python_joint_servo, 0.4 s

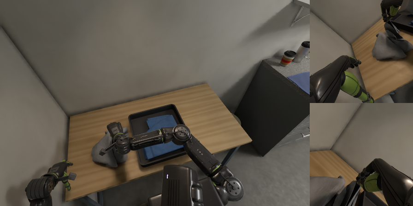R joints 103 -18 -85 72 35 -81 81, 522 253 187, 49 11 -86, 84 20 50, 0, tips 15 43 124, 22 50 126, 5 50 126, -12 47 122, -27 48 109. L joints -44 81 92 110 92 -101 12, 319 485 207, 0 0 -100, -100 0 0, 96, tips 15 12 123, 21 -106 124, 4 -106 125, -13 -107 122, -28 -104 102. Torso joints 252. Base. Camera -65 127 1029, 64 -16 -75, -29 -96 -4
right.servo_j([1.792, -0.322, -1.484, 1.250, 0.612, -1.407, 1.413])
right.gripper.move(0.000)
right.move_thumb(0.015, 0.043, 0.124)
right.move_index(0.022, 0.050, 0.126)
right.move_middle(0.005, 0.050, 0.126)
right.move_ring(-0.012, 0.047, 0.122)
right.move_little(-0.027, 0.048, 0.109)
left.servo_j([-0.764, 1.414, 1.601, 1.928, 1.613, -1.758, 0.203])
left.gripper.move(0.096)
left.move_thumb(0.015, 0.012, 0.123)
left.move_index(0.021, -0.106, 0.124)
left.move_middle(0.004, -0.106, 0.125)
left.move_ring(-0.013, -0.107, 0.122)
left.move_little(-0.028, -0.104, 0.102)
torso.move(0.252)
base.move(0.000, 0.000, 0.000)

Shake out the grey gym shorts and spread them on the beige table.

right.servo_j([1.849, -0.334, -1.522, 1.220, 0.678, -1.363, 1.425])
right.move_thumb(0.021, 0.084, 0.097)
right.move_index(0.018, 0.024, 0.111)
right.move_middle(0.005, 0.038, 0.119)
left.servo_j([-0.764, 1.417, 1.603, 1.926, 1.614, -1.760, 0.204])
